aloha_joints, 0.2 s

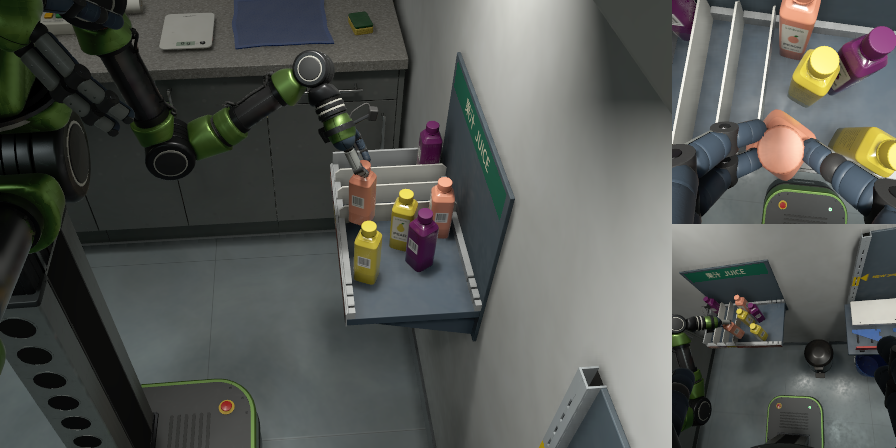R joints 89 90 139 -26 74 -24, 218 -250 1704, 63 20 -75, 11 -98 -17, 126, tips 0 -75 146, 12 74 147, -12 74 147. L joints 8 4 118 43 -99 91, 548 201 1139, 42 1 -91, 2 -100 0, 23, tips 0 20 144, 12 -21 146, -12 -21 146. Torso joints 823. Base. Camera 400 -858 2090, 6 68 -73, 100 -9 0
[0.131, 0.068, 2.060, 0.748, -1.728, 1.581, 0.18, 0.000, 0.020, 0.144, 0.012, -0.021, 0.146, -0.012, -0.021, 0.146, 1.553, 1.578, 2.418, -0.459, 1.286, -0.424, 1.00, 0.000, -0.075, 0.146, 0.012, 0.074, 0.147, -0.012, 0.074, 0.147, 0.823, 0.000, 0.000, 0.000]

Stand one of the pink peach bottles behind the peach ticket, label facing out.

[0.186, 0.116, 2.140, 0.699, -1.779, 1.742, 0.07, 0.000, 0.004, 0.138, 0.012, -0.007, 0.142, -0.012, -0.006, 0.141, 1.554, 1.579, 2.419, -0.458, 1.284, -0.424, 1.00, 0.000, -0.075, 0.146, 0.012, 0.074, 0.147, -0.012, 0.074, 0.147, 0.823, 0.000, 0.000, 0.000]
